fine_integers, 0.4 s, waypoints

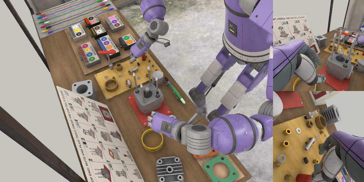R 390 -257 49, 4 -43 -90, 98 18 -4, 17, tips 17 23 107, 18 68 108, 6 43 74, -10 40 66. L 479 170 153, -29 -55 -78, -78 61 -14, 28, tips 15 -25 125, 21 -69 125, 4 -68 125, -13 -69 122. Base. Camera 678 537 891, -18 -57 -80, -89 43 -11
39027,-25657,4925,17716,21530,-4541,1721,1670,2337,10658,1750,6772,10776,615,4343,7411,-981,4032,6608,47876,17009,15303,10633,-23204,5440,2849,1533,-2482,12460,2075,-6859,12498,369,-6802,12510,-1263,-6924,12171,0,0,0

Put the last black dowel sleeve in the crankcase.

39037,-25787,4074,20258,17778,-6240,1273,1705,2620,10604,1747,6516,10726,659,4356,7421,-982,4025,6544,47882,17016,15277,10631,-23199,5444,2874,1545,-2490,12461,2074,-6775,12499,371,-6808,12507,-1262,-6929,12168,-6,3,0
